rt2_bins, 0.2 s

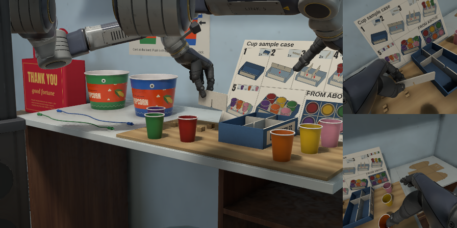R 537 -211 230, 31 63 -71, 90 -44 0, 96, tips 15 -12 123, 21 106 124, 4 106 125, -13 107 122, -28 104 102. L 604 199 124, 0 -26 -97, -100 -2 1, 0, tips 14 -39 124, 24 -52 126, 6 -54 125, -10 -41 57, -22 -42 51. Base. Camera -352 -739 319, 65 74 -19, 75 -66 -1

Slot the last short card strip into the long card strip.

0 128 128 128 128 128 128 0 128 128 128 128 128 128 128 128 128 128 128 128 128 128 128 135 90 128 128 128 117 255 128 128 128 128 128 128 128 128 128 128 127 127 128 128 128 128 128 128
